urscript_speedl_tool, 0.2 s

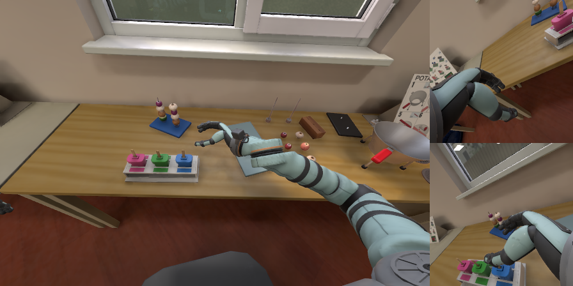R -33 341 316, -94 33 3, 5 8 100, 54, tips 12 6 104, 18 73 105, 3 73 105. L -495 418 91, 13 99 5, 31 1 -95, 45, tips 13 -10 104, 18 -68 105, 4 -68 105. Base. Head -12 40. Camera 551, 3 76 64, 100 -4 0

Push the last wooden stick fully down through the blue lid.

speedl(in_tool([0.027, -0.002, -0.040, 0.00, 0.00, 0.00]), a=5) # right
rq_move(83) # right
set_thumb([0.000, 0.000, 0.000]) # right
set_index([0.000, 0.000, 0.000]) # right
set_middle([0.000, 0.000, 0.000]) # right
speedl(in_tool([0.000, 0.000, 0.000, 0.00, 0.00, 0.00]), a=5) # left
rq_move(112) # left
set_thumb([0.000, 0.000, 0.000]) # left
set_index([0.000, 0.000, 0.000]) # left
set_middle([0.000, 0.000, 0.000]) # left
set_base([0.000, 0.000, 0.00])
set_head([0.00, 0.00])
